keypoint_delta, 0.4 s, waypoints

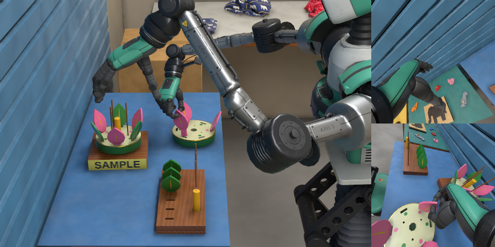R -39 926 1806, 26 96 -10, -55 6 -84, 0, tips 17 37 106, 19 53 108, 7 45 63, -10 43 56, -22 41 51. L -127 525 1139, -1 100 0, 100 1 -3, 96, tips 15 12 123, 21 -106 124, 4 -106 125, -13 -107 122, -28 -104 102. Base. Camera 1831, -1 47 89, 100 1 0

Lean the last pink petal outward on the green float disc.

R504504474496499538491505532t502514491i503485489m500500500r500500500l500500500 L500500500 B500500500
